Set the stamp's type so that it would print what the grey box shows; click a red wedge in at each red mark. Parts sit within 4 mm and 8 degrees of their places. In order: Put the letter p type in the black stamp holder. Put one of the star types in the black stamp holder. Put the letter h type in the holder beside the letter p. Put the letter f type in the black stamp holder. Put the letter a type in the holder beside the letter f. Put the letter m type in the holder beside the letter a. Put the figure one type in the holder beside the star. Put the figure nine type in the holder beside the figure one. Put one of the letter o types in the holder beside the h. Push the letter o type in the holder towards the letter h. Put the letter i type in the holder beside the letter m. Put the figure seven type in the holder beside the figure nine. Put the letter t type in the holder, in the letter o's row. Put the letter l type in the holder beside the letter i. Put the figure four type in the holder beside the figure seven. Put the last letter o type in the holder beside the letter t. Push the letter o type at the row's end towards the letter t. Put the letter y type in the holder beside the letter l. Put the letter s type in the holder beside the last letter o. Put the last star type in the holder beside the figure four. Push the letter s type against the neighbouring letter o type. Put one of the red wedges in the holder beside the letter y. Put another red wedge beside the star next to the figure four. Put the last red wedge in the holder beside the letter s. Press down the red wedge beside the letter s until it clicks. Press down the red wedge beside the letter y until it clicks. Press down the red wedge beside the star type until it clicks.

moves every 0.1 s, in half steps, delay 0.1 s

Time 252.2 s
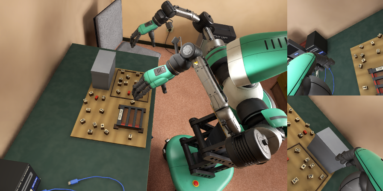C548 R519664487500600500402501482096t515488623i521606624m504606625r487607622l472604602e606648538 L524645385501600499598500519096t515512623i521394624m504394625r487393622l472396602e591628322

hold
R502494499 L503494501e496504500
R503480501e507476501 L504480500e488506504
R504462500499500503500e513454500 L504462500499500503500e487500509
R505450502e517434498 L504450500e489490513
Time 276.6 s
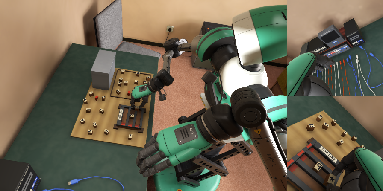C548 R519708417499600499400499500006t515532624i515563625m506544565r490541558l479540553e564673501 L528615306501600500598499519096t515512623i521394624m504394625r487393622l472396602e604622274

R508516503
Rm500501499r500501499l500501499
R500502500
hold
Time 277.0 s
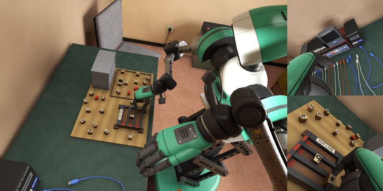C548 R521712419499600500401499511006t515532624i515563625m507544563r490541557l479541551e565676499 L527615306501600500598499519096t515512623i521394624m504394625r487393622l472396602e604622274

Rr499502500l500501500
R500502500499502498500
R501506502499506498500
R504510503500506500500
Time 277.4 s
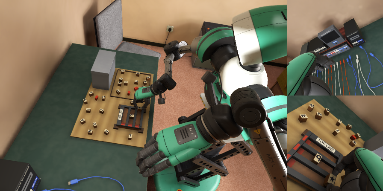C548 R521712419500600500401500512006t515532624i515563625m507545563r490543556l478542551e565676499 L528615306501600500598499519096t515512623i521394624m504394625r487393622l472396602e604622274

R504510503
R501510502500502500500
R499510503
R501510502
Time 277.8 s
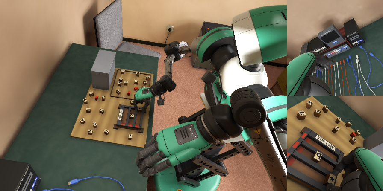C548 R522714419500600500401500514006t515532624i515563625m507545563r490543556l478542551e566677499 L528615306501600500598499519096t515512623i521394624m504394625r487393622l472396602e604622274

hold
hold
hold
R500500500t501505499i501495499
Rt500499500i500499500
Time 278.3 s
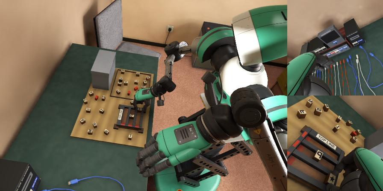C548 R522715420500600500401500514006t515532624i515563625m507545563r490543556l478542551e566677499 L528615306501600500598499519096t515512623i521394624m504394625r487393622l472396602e604622274

Ri500501500
R500498500t500498500i500502500
R500494500t500498500i500502500
R500488500t500498500i500503500
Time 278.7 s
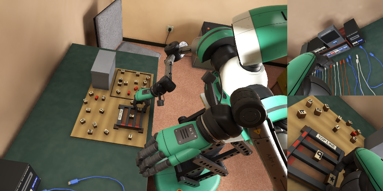C548 R522715420500600500401500514009t515530624i515565625m507545563r490543556l478542551e566677499 L528615306501600500598499519096t515512623i521394624m504394625r487393622l472396602e604622274

R500484500t500493500i500506500m500499504r500498503l501498502
R498482501t500493500m500498507r500499503l500499503
R496480502502496499500t500494500m500498508r500498506l501498505
R488482504504488500500i500502500m500500506l500499503
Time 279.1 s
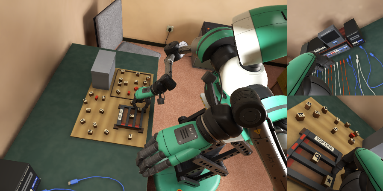C548 R522712420500600500401500514018t515524624i515571625m507543568r490542559l478541553e566677499 L528615306501600500598499519096t515512623i521394624m504394625r487393622l472396602e604622274

R465488511512468501500t500498500m500501505
R438496519519444501500r500500502l500500502e487448536
R409500529527418504500r500500502
R392500539531400508500
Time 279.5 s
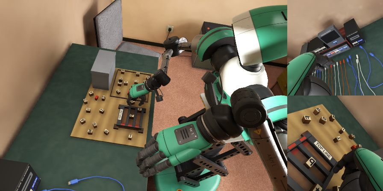C548 R512710423498599511401500485021t515521624i515572625m507543574r490541563l478540557e563671502 L528615306501600500598499519096t515512623i521394624m504394625r487393622l472396602e604622274

R385500544532392517500r500500502l501500502
R390502544525392523500e501438533
R404510541519406524500e500452522
R417514536512422523500r500499501l500499501e498466513
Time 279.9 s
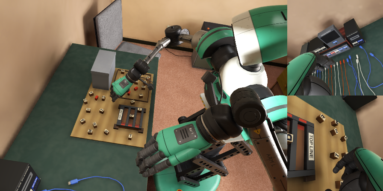C548 R489711432474594522438502422022t515521624i515572625m507544574r490541565l479540559e562658510 L528615306501600500598499519096t515512623i521394624m504394625r487393622l472396602e604622274

R431520532509432522500e495484503
R442518528506446520500
R458518520503460514500
R477510512500478509500
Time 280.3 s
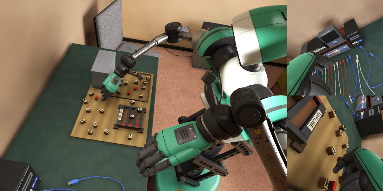C548 R475714437454588512477501403022t515521624i515572625m507544574r490540566l478539560e561654511 L527615306501600500598499519096t515512623i521394624m504394625r487393622l472396602e604622274

hold
hold
hold
R500510500500498500500t500504500i500496500
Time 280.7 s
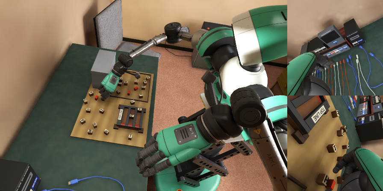C548 R473715438451587509483501401022t515521624i515572625m507544574r490540566l478539560e561654510 L528615306501600500598499519096t515512623i521394624m504394625r487393622l472396602e604622274

R500520500500496500500
R500522500t500504500
R502516499t500503500i500496500
R500510500t500503500i500496500
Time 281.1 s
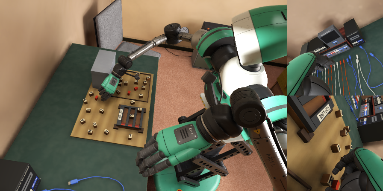C548 R473719438451587508485501401016t515525624i515569625m507544574r490540566l478539560e561655509 L527615306501600500598499519096t515512623i521394624m504394625r487393622l472396602e604622274

Rt500503500
R500500500t500503500i500496500
R501496497500498500500t500503500i500496500
R501488481500488500500t500503500i500496500
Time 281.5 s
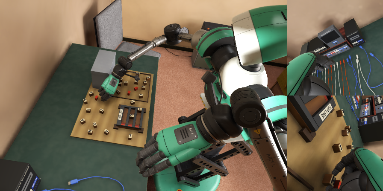C548 R473720438451587508485501401011t515528624i515564625m507544574r490540566l478539560e560656509 L528615306501600500598499519096t515512623i521394624m504394625r487393622l472396602e604622274

R503476458500472500500t500504500i500496500
R509462426502446499500t500501500i500499500
R520454399500422500500t501505498i501495498m500500499r500500499l501501499
R537462393500406500500t501509497i502490496m500500497r500500497l501501497
